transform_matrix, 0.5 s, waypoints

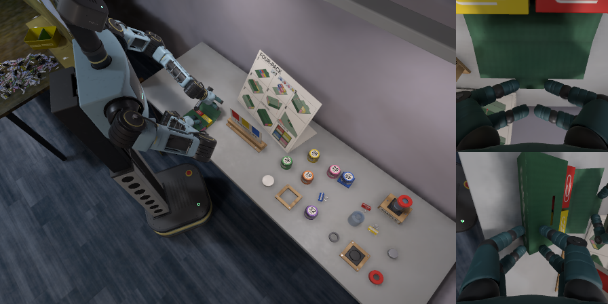R 282 43 29, 49 21 -85, 78 33 53, 21, tips 19 -18 131, 19 18 131, -19 19 131, -19 -18 131. L 427 154 45, 47 20 -86, -40 92 -1, 31, tips 19 23 109, 19 -24 109, -19 -12 103, -19 11 103. Base. Camera 252 -810 1233, 10 48 -87, 94 -33 -8
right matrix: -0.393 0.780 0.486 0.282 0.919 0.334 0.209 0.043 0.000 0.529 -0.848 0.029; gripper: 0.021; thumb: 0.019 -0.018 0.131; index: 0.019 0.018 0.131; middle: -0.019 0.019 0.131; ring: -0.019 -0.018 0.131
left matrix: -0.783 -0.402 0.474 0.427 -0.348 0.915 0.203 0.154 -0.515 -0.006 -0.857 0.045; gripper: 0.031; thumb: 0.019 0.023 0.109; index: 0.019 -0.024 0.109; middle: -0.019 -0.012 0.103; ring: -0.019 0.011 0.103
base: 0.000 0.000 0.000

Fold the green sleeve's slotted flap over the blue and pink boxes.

right matrix: -0.393 0.783 0.483 0.282 0.919 0.336 0.204 0.043 -0.002 0.524 -0.852 0.027; gripper: 0.020; index: 0.019 0.017 0.131; middle: -0.019 0.017 0.131
left matrix: -0.714 -0.401 0.574 0.412 -0.316 0.916 0.248 0.148 -0.625 -0.005 -0.780 0.066; gripper: 0.015; thumb: 0.019 0.013 0.103; index: 0.019 -0.009 0.102; middle: -0.019 -0.011 0.103; ring: -0.019 0.010 0.103
